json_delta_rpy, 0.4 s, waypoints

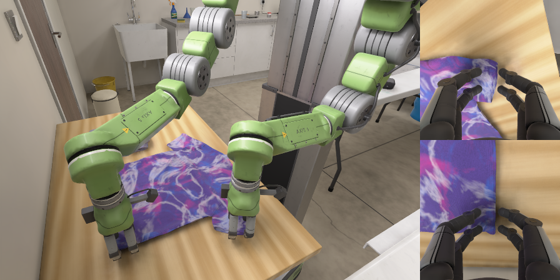R 577 20 26, -1 -4 -100, 26 96 -4, 29, tips 19 -23 147, 18 23 147, -18 23 147, -18 -23 147. L 341 157 25, -3 -3 -100, 69 73 -4, 29, tips 18 23 147, 18 -23 147, -18 -22 147, -18 23 147. Base. Camera 623 379 518, -53 -63 -57, -77 64 1

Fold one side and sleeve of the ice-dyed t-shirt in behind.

{"right": {"position": {"x": 0.2, "y": -0.3, "z": -10.2}, "rotation": {"roll": 0.0, "pitch": 0.1, "yaw": -0.5}, "thumb": {"thumb_x": 0.0, "thumb_y": -0.1, "thumb_z": 0.0}, "index": {"index_x": 0.0, "index_y": 0.1, "index_z": 0.0}, "middle": {"middle_x": 0.0, "middle_y": 0.1, "middle_z": 0.0}, "ring": {"ring_x": 0.0, "ring_y": -0.1, "ring_z": -0.1}}, "left": {"position": {"x": -0.1, "y": 0.0, "z": -10.2}, "rotation": {"roll": 0.0, "pitch": -0.1, "yaw": 0.0}, "thumb": {"thumb_x": 0.0, "thumb_y": -0.8, "thumb_z": 0.0}, "index": {"index_x": 0.0, "index_y": -0.1, "index_z": -0.1}, "middle": {"middle_x": 0.0, "middle_y": -0.1, "middle_z": -0.1}, "ring": {"ring_x": 0.0, "ring_y": -0.8, "ring_z": -0.1}}, "base": {"forward": 0.1, "left": -0.1, "turn_left": 0.0}}
